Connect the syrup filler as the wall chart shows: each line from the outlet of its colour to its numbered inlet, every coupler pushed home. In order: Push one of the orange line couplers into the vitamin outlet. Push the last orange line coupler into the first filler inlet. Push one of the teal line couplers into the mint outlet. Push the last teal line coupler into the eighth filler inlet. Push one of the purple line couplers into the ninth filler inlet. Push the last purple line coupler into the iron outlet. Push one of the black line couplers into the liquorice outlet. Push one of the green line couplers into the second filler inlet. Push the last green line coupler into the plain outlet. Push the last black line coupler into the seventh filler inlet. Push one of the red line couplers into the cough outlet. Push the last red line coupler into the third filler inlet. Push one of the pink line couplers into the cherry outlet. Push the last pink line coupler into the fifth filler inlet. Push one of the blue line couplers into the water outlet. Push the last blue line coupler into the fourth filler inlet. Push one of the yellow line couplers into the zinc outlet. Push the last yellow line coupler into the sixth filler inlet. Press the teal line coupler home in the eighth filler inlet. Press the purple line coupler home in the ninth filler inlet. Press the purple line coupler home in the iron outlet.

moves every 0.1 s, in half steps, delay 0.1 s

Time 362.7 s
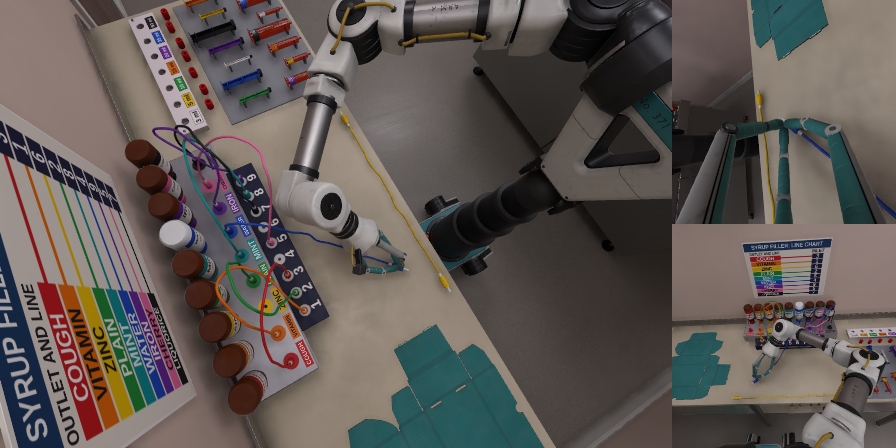C574 R548683276566571473435571527001t500493700i505503700m494503700e520621382

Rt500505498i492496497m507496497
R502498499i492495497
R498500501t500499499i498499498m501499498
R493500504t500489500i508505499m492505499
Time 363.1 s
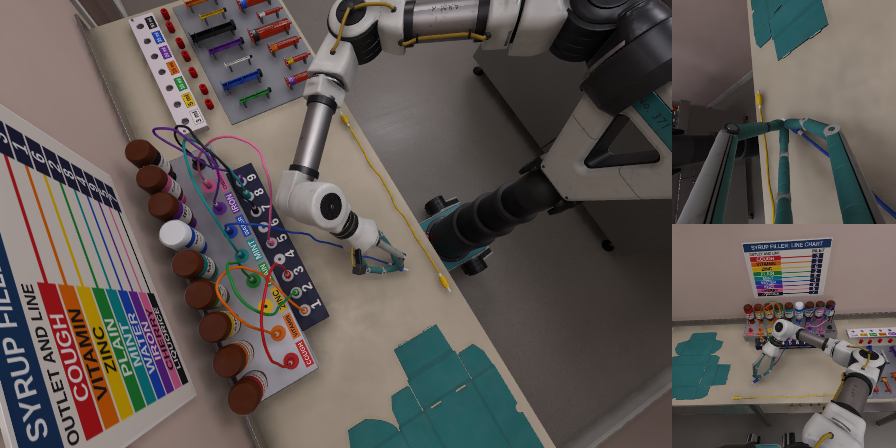C574 R548683276566571473435571527000t500494700i505503700m495503700e520621382

R485502506t500484500i514508499m486508500
R480502509i513508500
R476504511
R478504510
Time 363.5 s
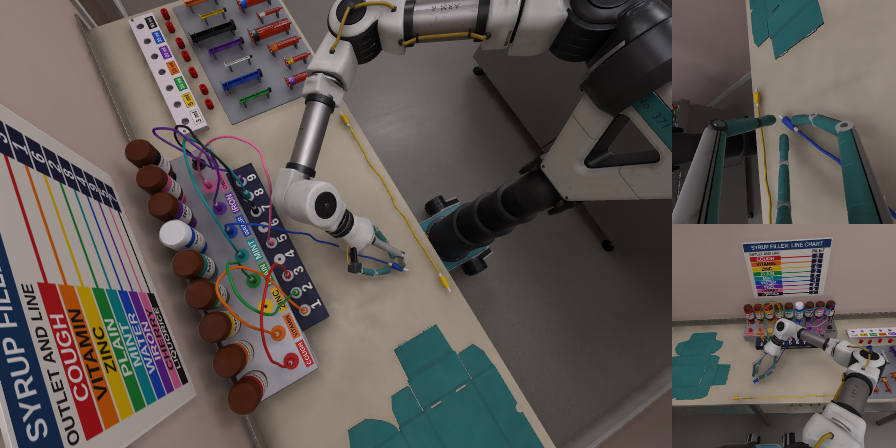C574 R545683277566571473435571527031t500478700i519511699m481511700e520621382

R483502507
R491500505
hold
hold
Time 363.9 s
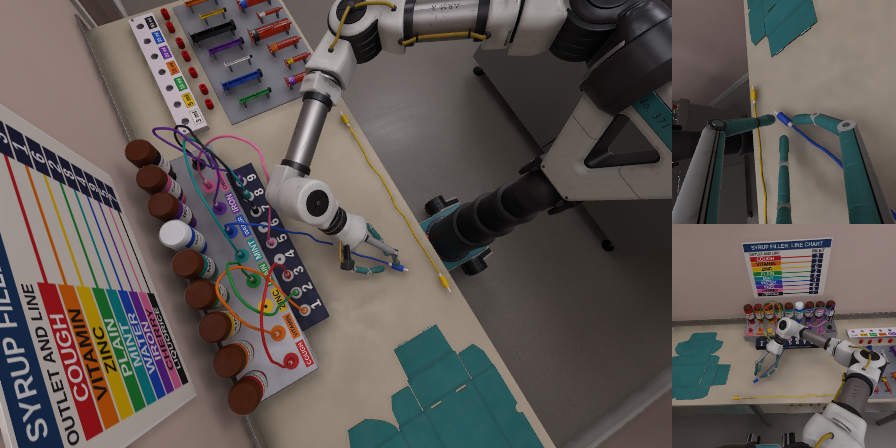C574 R542684278566571473435571527031t500478700i519511699m481511700e520621382

hold
hold
R509500495
R517502493499498498500
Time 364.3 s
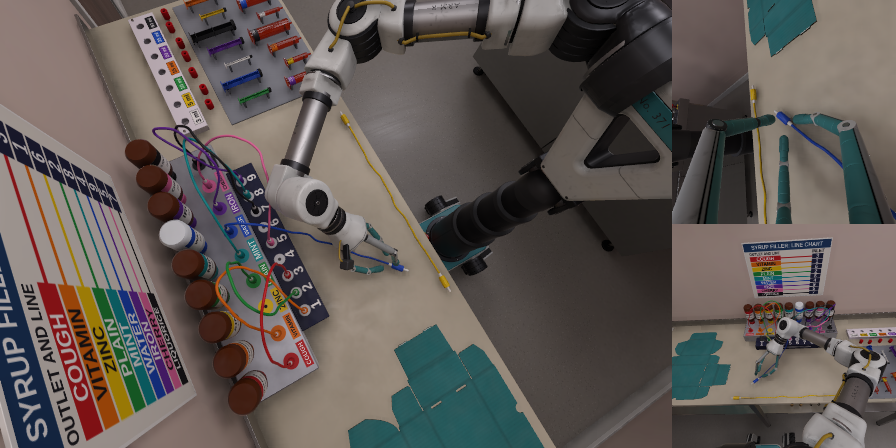C574 R542684278566571473435571527031t500478700i519511699m481511700e520621382

R529508491498496496500
R535516490
R537524489498496496500
R531530490498496496500
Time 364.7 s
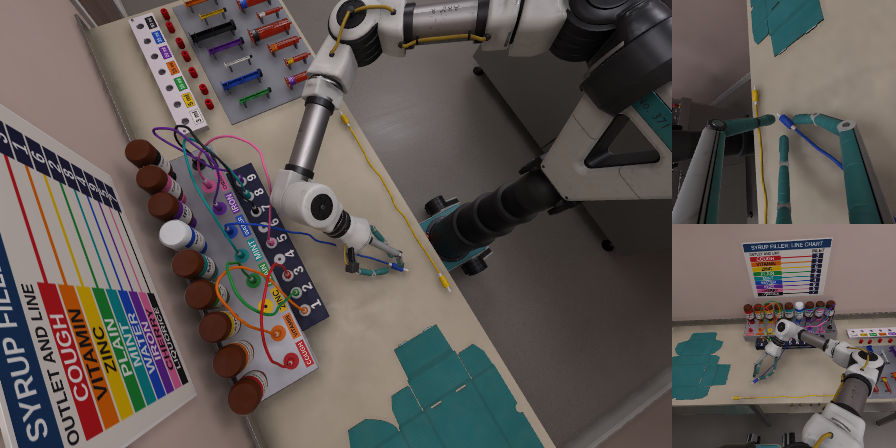C574 R547686277567569474435572525031t500478700i519511699m481511700e521623381

R521532493
R512532496
R505526497
R504518498
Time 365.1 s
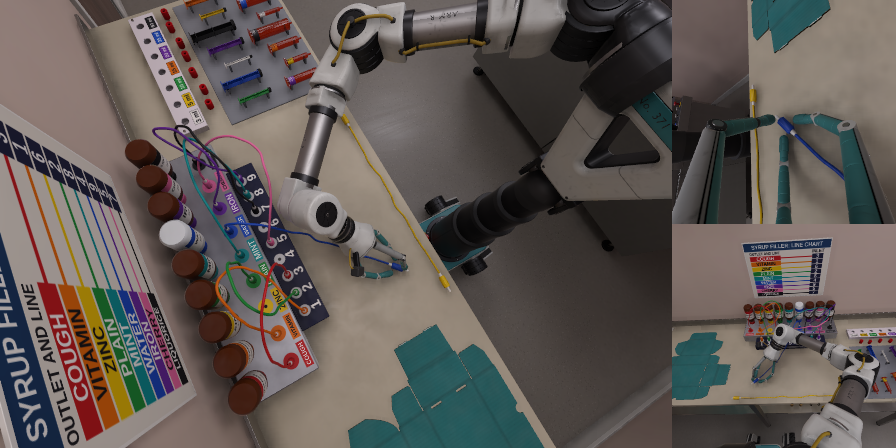C574 R549691276569568474436573524031t500478700i519511699m481510700e521626380

R504512500
Ri501502501m500503500
Ri502504501
Rt500503500i499503501m502503501
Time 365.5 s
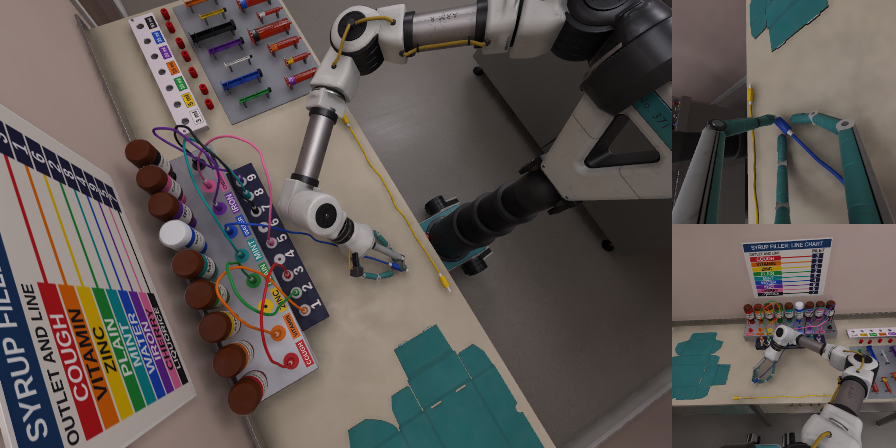C574 R549692276569568474436573523028t500478700i518507698m481507698e522626380

Rt500505500i497501501m504502501
Rt500505500
Rt500505500i496501501m504501501
Rt500505500i496501501m504501501
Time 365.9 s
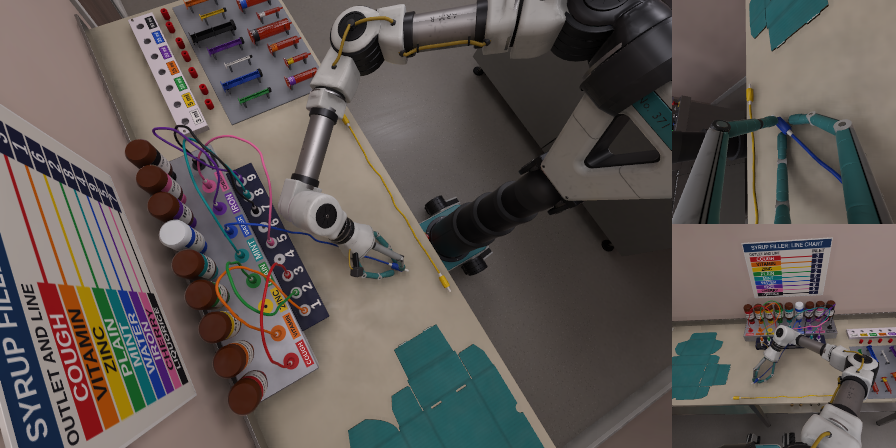C574 R549692276569568474436573523019t500484700i515505699m485505699e522627380

R504502500t500505500i496501501m504501501
Rt500500499i496501501m501503501
Rt500502499i499502500m501502500
Rt500507498i493499498m508499498
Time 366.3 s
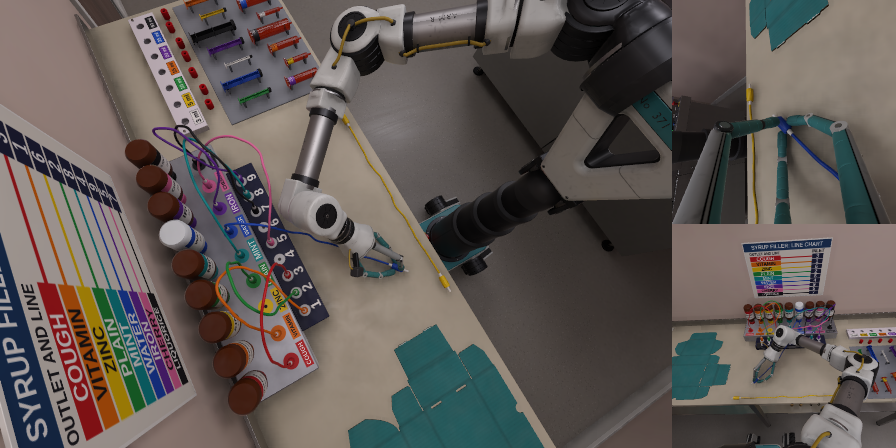C574 R549692276569568474436573523015t500486699i512504700m487504699e522627380

Rt500512497i487495495m514495495
Rt500514495i482492493m519492493
R503496501
R501492502
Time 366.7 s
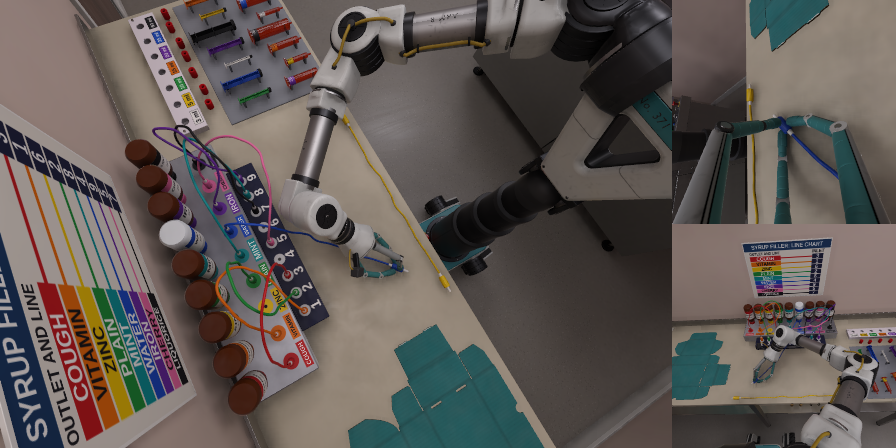C574 R549692276569568474436573523010t500489698i511504699m489504699e522627380

R497482504m517493493
R495472503t500510497i482492492m518493493
R494460501
R494454501
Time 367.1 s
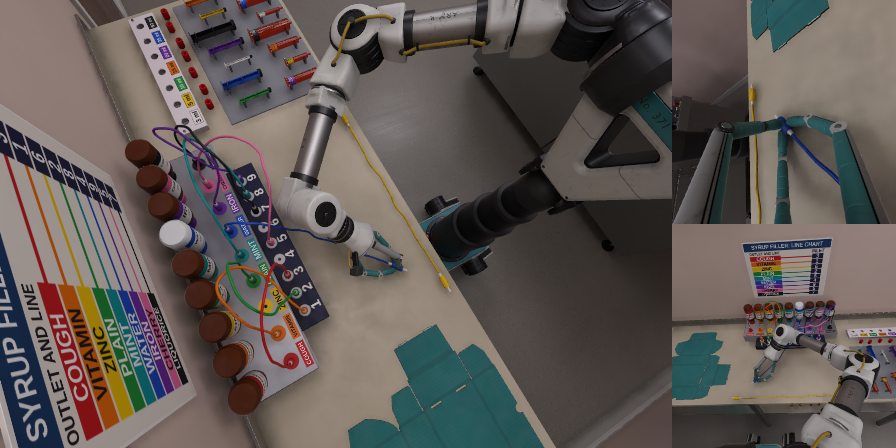C574 R548689277569568474436573524009t500491698i511504699m489504699e521625380

R494456501
R495462503
R497476504
Rt500508498i481492492m519494493
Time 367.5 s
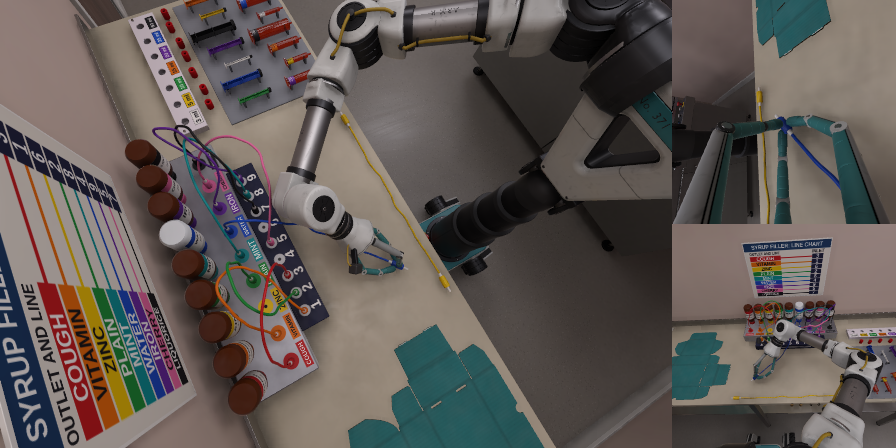C574 R547684277568568474436573524009t500491698i511504699m489504699e521623381

hold
R502496499
hold
hold
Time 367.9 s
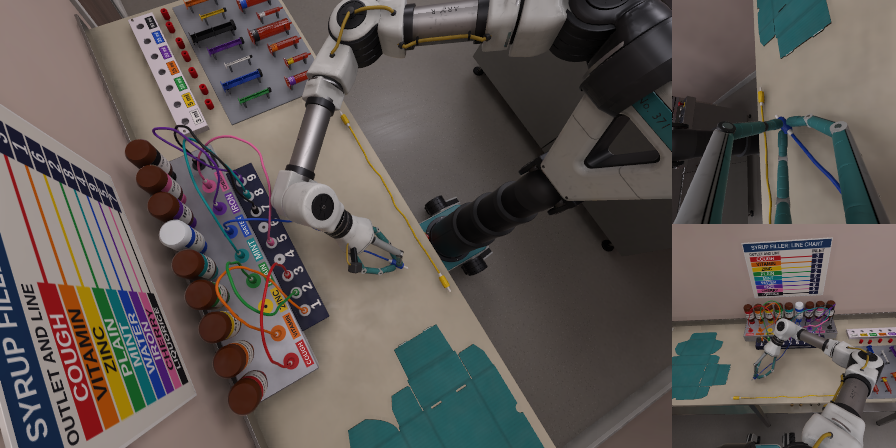C574 R547683277569568474436573524009t500492698i511505699m489504699e520623381

R492486502497498511500
R478470505492494523500
R453448510484488545500i481493492m520495492e490440537
R433432515476482565500
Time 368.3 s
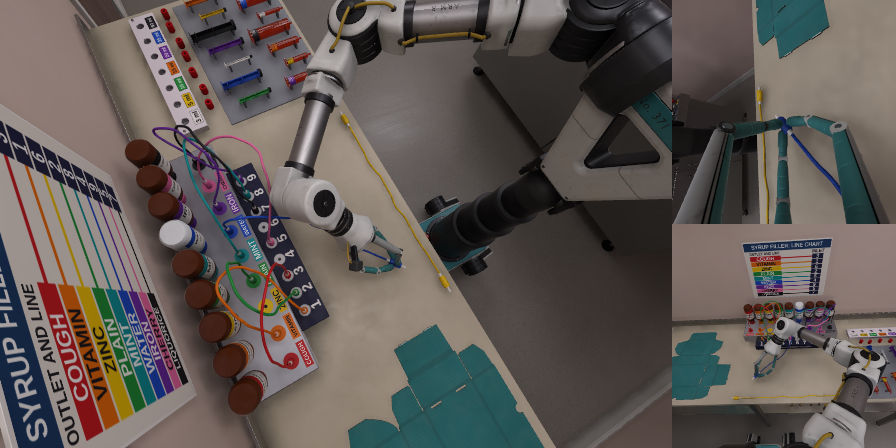C574 R543680278562573473429568519009t500492698i511505699m489504699e520619383

R411424521472472588500
R395426525473464606500t500507497i481494492m518495493
R384440524481456617500
R377460525490452624500
